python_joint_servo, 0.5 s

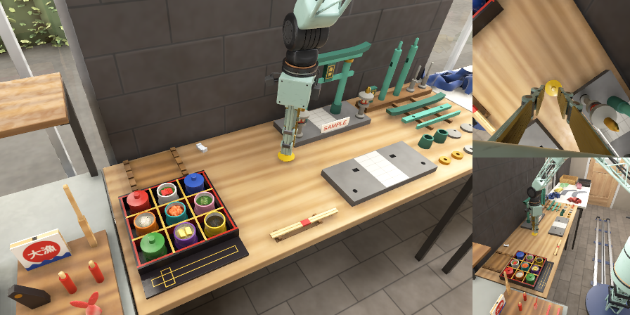R joints 101 54 91 0 35 -56, -128 -841 865, 0 0 -100, -70 -71 0, 36. Torso joints 188. Base. Camera 349 -229 1468, -33 -68 -66, -90 43 1
arm.servo_j([1.755, 0.938, 1.593, -0.006, 0.613, -0.973])
arm.gripper.move(0.036)
torso.move(0.188)
base.move(0.000, 0.000, 0.000)

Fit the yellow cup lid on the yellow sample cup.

arm.servo_j([1.757, 0.974, 1.572, -0.007, 0.598, -0.974])
